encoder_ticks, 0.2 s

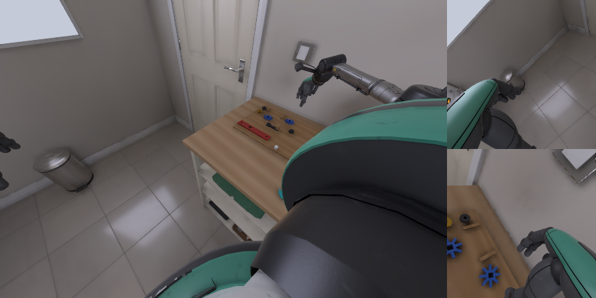R joints -12 83 16 61 -109 54 -155, 385 -773 154, 1 2 -100, 63 -77 -2, 61, tips 15 9 124, 24 85 126, 6 85 125, -10 40 66, -21 39 60. L joints 53 41 -30 118 45 -104 42, 486 189 279, 0 0 -100, -100 0 0, 96, tips 15 12 123, 21 -106 124, 4 -106 125, -13 -107 122, -28 -104 102. Torso joints 351. Base. Head -37 46. Camera 78 -49 528, 53 -42 -74, -60 -80 2
1910,2997,2228,2737,802,2665,279,61,15,9,124,24,85,126,6,85,125,-10,40,66,-21,39,60,2655,2519,1705,3391,2555,861,2522,96,15,12,123,21,-106,124,4,-106,125,-13,-107,122,-28,-104,102,351,0,0,2048,1626,2571

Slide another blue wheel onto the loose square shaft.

2048,2966,2034,2703,797,2596,288,61,15,8,124,24,85,126,6,85,125,-10,40,66,-21,39,60,2655,2519,1705,3391,2554,860,2522,96,15,12,123,21,-106,124,4,-106,125,-13,-107,122,-28,-104,102,351,0,0,2048,1625,2569
